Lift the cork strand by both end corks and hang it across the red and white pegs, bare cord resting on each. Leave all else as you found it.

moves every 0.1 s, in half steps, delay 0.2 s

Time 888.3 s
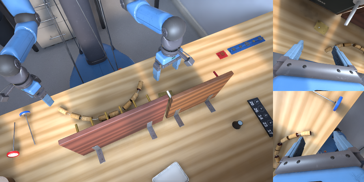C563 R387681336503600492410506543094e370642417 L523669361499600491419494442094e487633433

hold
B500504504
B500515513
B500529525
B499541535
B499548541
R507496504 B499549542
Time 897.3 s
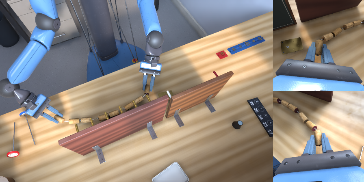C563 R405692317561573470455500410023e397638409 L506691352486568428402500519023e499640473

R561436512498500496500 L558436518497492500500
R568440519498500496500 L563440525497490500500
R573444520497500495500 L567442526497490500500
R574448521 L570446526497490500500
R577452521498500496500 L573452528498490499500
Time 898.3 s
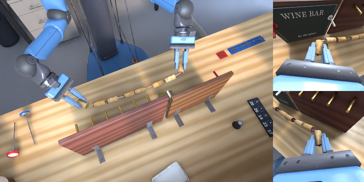C563 R444664325565568467455499411023e406642423 L543663365499565424400500501023e505640478

R586478523498500496500 L582476530498492499500
R587482524498500496500 L582480530497492500500
R587482524498500496500 L583484532499492502500
R587486524498498496500 L586486531500492500500
R587488524 L583488532498492499500
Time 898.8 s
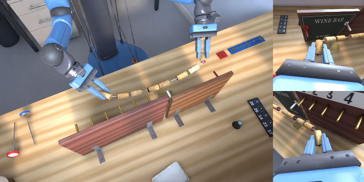C563 R468658332567566466455499411023e408642426 L566657374505563423400500493023e511639477

R581490522500500497500 L578490529498494499500
R575492520500500497500 L572492527498494499500
R562494516 L560494522
R546494513498500499500 L545494518500496500500
R529496509 L529494512500496500500
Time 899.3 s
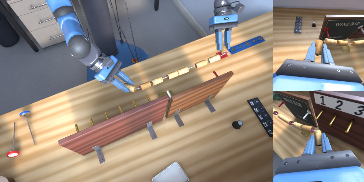C563 R489656338569564466456500410023e412642424 L586655381509562422401500488023e520637475

R517498504500500497500 L516496506
L507498504
R502500501
L500500500
hold
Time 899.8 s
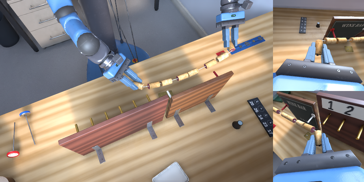C563 R494655339570563466456500410023e412641424 L591654383511562422401500487023e522636475

hold
hold
hold
hold
hold
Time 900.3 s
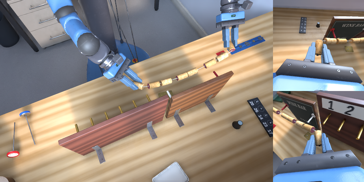C563 R494655339570563466456500410023e412641424 L591654383511562422401500487023e522636475

hold
R501500498 L501496496
R501502496 L503494490
R502504491 L507490480
R503506487 L511484472
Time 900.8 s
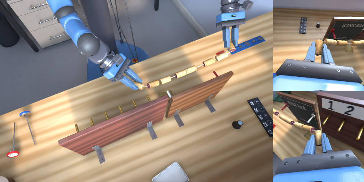C563 R494656338570563466456500410023e413641423 L591653382511562422401500487023e523636474

R504508483 L513480464
R504508480 L515478458
R505510478499500502500 L515480458
R508512478 L514486462
R511516478 L511502475
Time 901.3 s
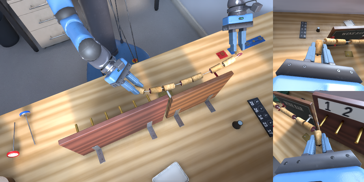C563 R496658334569563466456500410023e415641420 L595649372511562422401500487023e529631467

R514518478 L506518487
R517520483 L500530494
R518518489 L493536496
R515520495 L488540498
R517518499 L484542497
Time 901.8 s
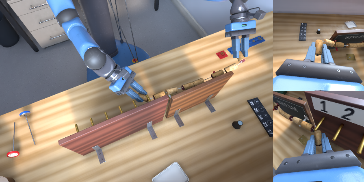C563 R500663328569563465456499410023e417640416 L596654367511562422401500487023e530630465

R517516501 L481542497
R516514503 L481538497
R518510507 L481530497
R521506510 L479526497
R518512510 L480526499
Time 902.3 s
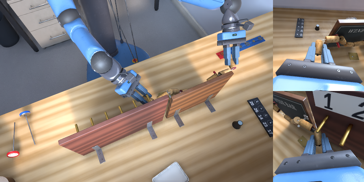C563 R504667328569563465456499410023e419639415 L592664367511562422401500487023e527632466

R513520509 L483530499
R510532506 L487538497
R507540504 L485542495
R510540503 L482540493
R516536506 L479538490
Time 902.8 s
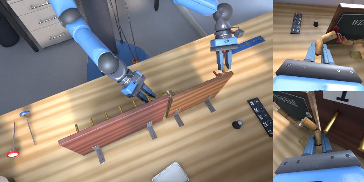C563 R509675331569563465456499410023e420639415 L587674366511562422401500486023e523633467

R522532508 L477532491
R523526509 L478526492
R520518507 L482518493
R512510505 L487510494
L494504498
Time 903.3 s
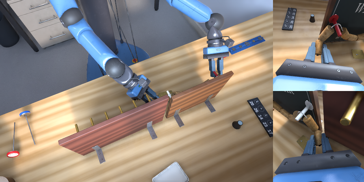C563 R514683332569563465456499410023e422639414 L581682363511562422401500487023e521634467

R500500500
R500500500
hold
hold
hold
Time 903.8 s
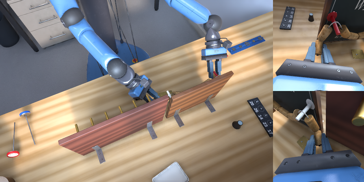C563 R515683333569563465456499410023e423639414 L581683363511562422401500487023e521634467

hold
hold
hold
hold
hold
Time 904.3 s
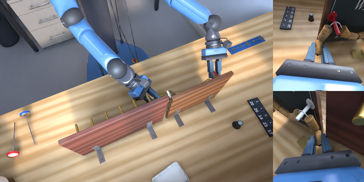C563 R515683333569563465456499410023e423639414 L581683363511562422401500487023e521634467

hold
hold
hold
R500500500500500500515 L502500501500500500515
hold
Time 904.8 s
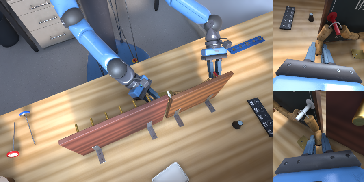C563 R515683333569563465456499410023e423639414 L581683363511562422401500487023e521634467

L500498500
hold
hold
L499500502
R499498502
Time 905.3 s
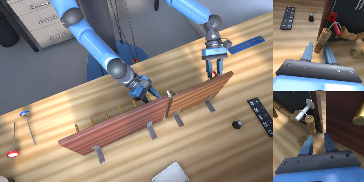C563 R515684333569563465456499410038e423639414 L581683363511562422401500487038e521634467

R489498507 L498498512
R477498512 L496498526
R463494519 L494496544
R451492527500500500508 L492492556500500500508
R444484531 L489484562
